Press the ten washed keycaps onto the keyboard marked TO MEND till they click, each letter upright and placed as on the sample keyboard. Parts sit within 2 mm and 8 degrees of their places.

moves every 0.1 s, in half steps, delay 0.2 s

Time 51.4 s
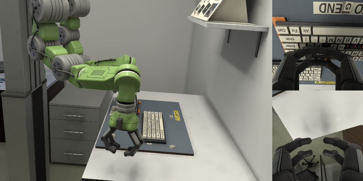C518 R498617449498600495595500468027t518478631i518522631m482522631r482478631e441560503 L506632578516599499505501600000t518506628i518495628m482494630r482506630e430583617

L492534506m500519486
hold
hold
L492516506t500489496i500518491m500518487r500482488
L493500504t500495499i500510496m500510492r500490492
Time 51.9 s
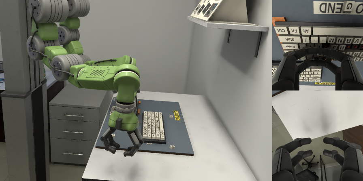C518 R498617449498600495595500468027t518478631i518522631m482522631r482478631e442560503 L506633577515599499505501600000t518506627i518495627m482495630r482505629e431583617

L492478498501504498500t500507503i500495501m500495499r500505499
L490460483501514498500t500515503i500484502m500484501r500515501
L483462445501536498500t500515503i500483502m500484502r500516502
L474478405501560498500i500488502
L467492371501582498500t500504500
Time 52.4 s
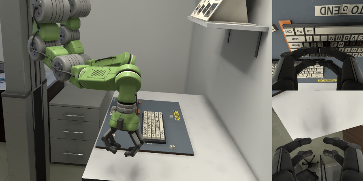C518 R499617449498600495595500468027t518478631i518522631m482522631r482478631e442560503 L504628575515599498512500599014t518516631i518486629m482486630r482514629e431582616

L462498353498594499500m500498500
L458500346498598501500t500500499
L456500350499598502500
L454498357498596501500
L458498373498586501500
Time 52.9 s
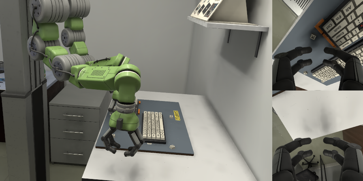C518 R499617449498600495595500468027t518478631i518522631m482522631r482478631e441560503 L494626534509599488585499553028t518522631i518478631m482478631r482522631e441579600

L468502409498564499500
L480510446498540499500
L492524479498518501500
L497534495
L499532502498500499500
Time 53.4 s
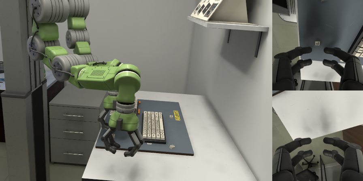C518 R498617449498600495595500468027t518478631i518522631m482522631r482478631e441560503 L486628512501599486600500506028t518522631i518478631m482478631r482522631e445576587

L499524504
L499512504
L498504501
hold
hold
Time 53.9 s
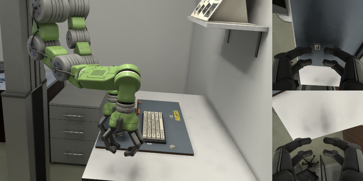C518 R498617449498600495595500468027t518478631i518522631m482522631r482478631e441560503 L487634512501599485600500505028t518522631i518478631m482478631r482522631e445577587

L499506502500498500500t500497500i500503500m500503500r500497500
L498512501500496500500t500491500i500508500m500509500r500492500
L498510501t500497500i500503500m500503500r500497500
L498504501t500499499i500503498m500503498r500497498
Lt500501500i500502500m500503500r500498500
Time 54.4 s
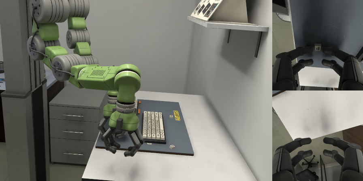C518 R498617449498600495595500468027t518478631i518522631m482522631r482478631e441560503 L486636512501599485600500507017t518516631i518483631m482483631r482517631e445577587

Lt500497500i500504500m500505500r500496500
Lt500496501i500504501r500496501
Lt500496500i500504500m500504500r500496500
Lt500496500i500503500r500497500
Lt500499499i500502499m500502499r500498499
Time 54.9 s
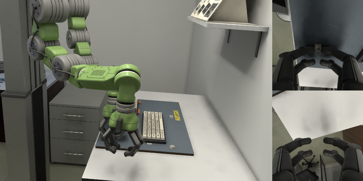C518 R498617449498600495595500468027t518478631i518522631m482522631r482478631e441560503 L486637512501599485600500507011t518514631i518487630m482488630r482513630e445577587

Lt500499498i500504497m500503498r500498498
L498500501t500498498i500505497m500504498r500497498
Li500505498m500503499r500497499
hold
L499496502
